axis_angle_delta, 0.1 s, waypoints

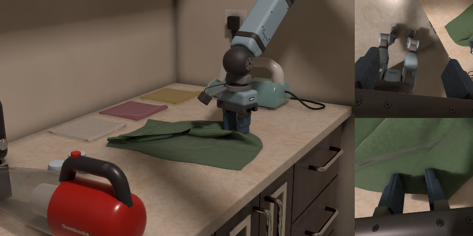R 436 -539 15, 1 -1 -100, 49 -87 1, 34. L 584 -84 488, 0 0 -100, 0 -100 0, 94. Camera 830 697 440, -18 -94 -29, -98 20 -2

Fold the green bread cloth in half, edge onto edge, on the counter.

right position: 0.4 -0.6 0.0; gripper: 1.3
left position: 0.0 0.0 0.0
